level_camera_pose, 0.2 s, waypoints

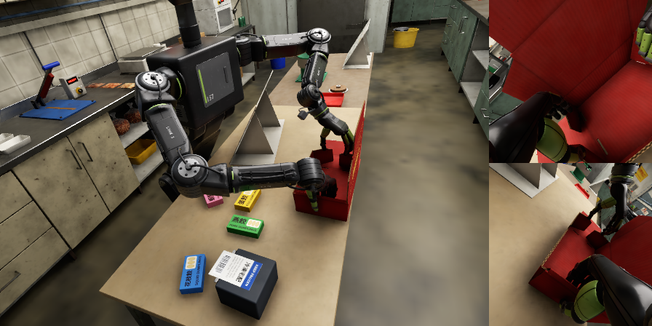R 146 634 663, 7 100 -3, 42 0 91, 25, tips 15 24 124, 21 64 125, 4 64 125, -13 62 122, -28 60 109. L 256 589 887, 1 100 -1, -84 1 54, 67, tips 15 -7 124, 21 -87 125, 4 -90 126, -12 -87 121, -28 -89 109. Base. Camera 1455, -8 56 82, 99 14 0
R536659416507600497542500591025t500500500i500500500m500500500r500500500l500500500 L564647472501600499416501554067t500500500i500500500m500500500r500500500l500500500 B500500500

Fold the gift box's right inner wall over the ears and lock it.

R536658416507600497542500591011t500503499i500498499m500498499r500499500 L562645473500600500416500554068m500498500r500499500
